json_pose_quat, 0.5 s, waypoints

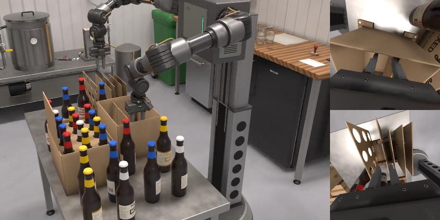R 466 -480 277, 0 1 -100, -100 -4 0, 22. L 452 57 172, 1 -14 -99, 100 5 0, 39. Base. Camera 980 1502 988, -38 -81 -44, -91 42 0
{"right": {"position": [0.466, -0.480, 0.277], "rotation": [0.002, -0.721, 0.693, 0.002], "gripper": 0.022}, "left": {"position": [0.452, 0.057, 0.172], "rotation": [0.052, 0.689, 0.721, -0.049], "gripper": 0.039}, "base": [0.000, 0.000, 0.000]}

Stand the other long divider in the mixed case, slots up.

{"right": {"position": [0.466, -0.508, 0.242], "rotation": [0.000, -0.721, 0.693, -0.001]}, "left": {"rotation": [0.052, 0.689, 0.721, -0.050]}}
